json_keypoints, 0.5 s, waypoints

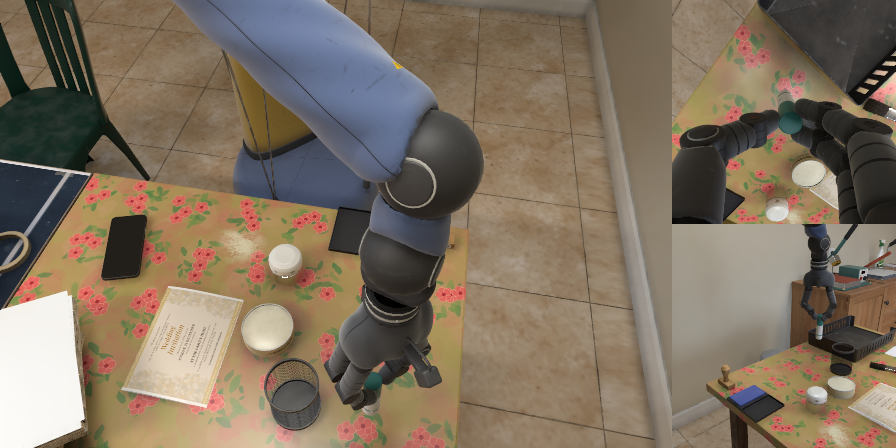R 993 -453 188, 5 -7 -100, -13 -99 7, 11, tips 0 -15 175, 15 19 177, -15 19 177. Camera 1168 -628 847, -50 33 -80, 55 83 -1
{"arm": {"points": [987.4, -444.7, 307.5, 995.2, -438.0, 186.9, 991.3, -468.8, 189.0], "thumb": [0.0, -14.7, 174.8], "index": [15.2, 19.4, 176.8], "middle": [-15.2, 18.6, 176.6]}}

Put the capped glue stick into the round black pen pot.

{"arm": {"points": [867.8, -524.7, 330.5, 887.0, -525.2, 211.7, 883.4, -544.8, 212.9], "thumb": [0.0, 7.2, 163.8], "index": [15.2, 1.1, 169.6], "middle": [-15.2, 1.2, 170.0]}}
